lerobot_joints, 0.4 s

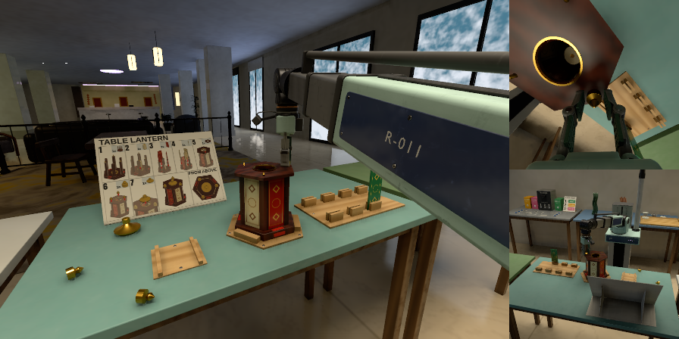R joints 16 102 109 109 0 -102 -64, 691 -179 204, 0 0 -100, 75 -66 0, 33. Torso joints 663. Camera 102 209 365, 87 -42 -26, -43 -90 -2
{"j1.pos": 15.7, "j2.pos": 101.8, "j3.pos": 109.5, "j4.pos": 109.5, "j5.pos": 0.3, "j6.pos": -101.7, "j7.pos": -64.3, "grip.pos": 34, "t1.pos": 662.8}

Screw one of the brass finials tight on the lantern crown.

{"j1.pos": 15.6, "j2.pos": 101.7, "j3.pos": 110.1, "j4.pos": 110.1, "j5.pos": 0.2, "j6.pos": -102.0, "j7.pos": -125.3, "grip.pos": 34, "t1.pos": 662.8}
